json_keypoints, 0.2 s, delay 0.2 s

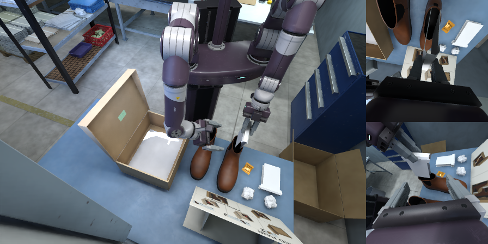R 396 -94 1084, 0 86 -52, 96 -14 -23, 94. L 382 43 1082, 32 -19 -93, 48 88 -2, 26. Base. Camera 760 -332 1727, -58 13 -80, 17 99 4
{"right": {"points": [396.3, -196.3, 1146.6, 341.7, -85.6, 1097.6, 451.1, -101.7, 1071.3]}, "left": {"points": [344.4, 65.9, 1193.3, 393.3, 63.1, 1081.4, 371.1, 22.6, 1082.2]}, "base": [0.0, 0.0, 0.000]}

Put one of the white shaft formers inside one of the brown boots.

{"right": {"points": [397.1, -196.3, 1146.4, 342.5, -85.6, 1097.4, 451.9, -101.7, 1071.0]}, "left": {"points": [334.2, 70.9, 1174.3, 392.5, 62.3, 1067.4, 371.0, 23.3, 1068.1]}, "base": [0.2, 0.2, 0.000]}
